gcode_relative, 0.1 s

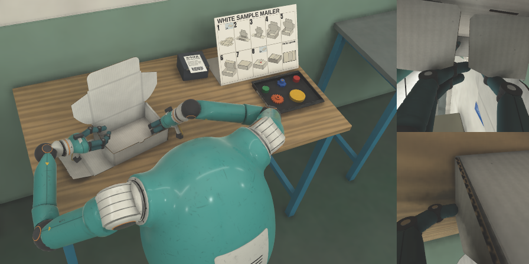R 486 -127 816, 52 29 -80, -18 96 23, 13, tips 0 -15 128, 12 15 129, -12 15 131. L 489 85 884, 8 -97 -21, 99 9 -6, 21, tips 0 38 152, 12 4 140, -12 -4 145. Base. Camera -516 472 2123, 52 -42 -75, -54 -83 10

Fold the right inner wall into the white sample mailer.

T1 G91 G1 X0.0 Y0.1 Z2.2 A-0.1 B2.0 C0.0 S12.7
T1 M100 (middle) 0.0 1.0 0.1
T2 G91 G1 X0.0 Y0.0 Z0.0 A0.0 B0.0 C0.0 S25.4
